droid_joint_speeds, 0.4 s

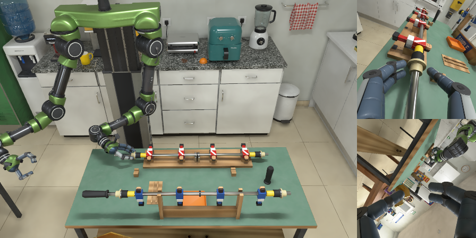R joints 42 27 63 52 -93 -150, 552 -382 944, 8 98 -19, -66 20 72, 43, tips 0 -31 130, 12 29 131, -12 29 131. L joints -49 6 86 -79 -96 -151, 439 108 914, 5 88 -46, 97 7 25, 42, tips 0 30 145, 12 -29 146, -12 -29 146. Torso joints 654. Base. Camera 1513 427 2022, -78 -4 -62, -2 100 -3

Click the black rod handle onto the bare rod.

[0.00, 0.00, 0.00, 0.00, 0.00, 0.00, 0.66, 0.000, 0.000, 0.000, 0.000, 0.000, 0.000, 0.000, 0.000, 0.000, -0.02, 0.00, 0.06, -0.01, -0.03, -0.06, 0.62, 0.000, 0.000, 0.000, 0.000, 0.011, -0.002, 0.000, 0.002, 0.000, 0.000, 0.000, 0.000, 0.000]
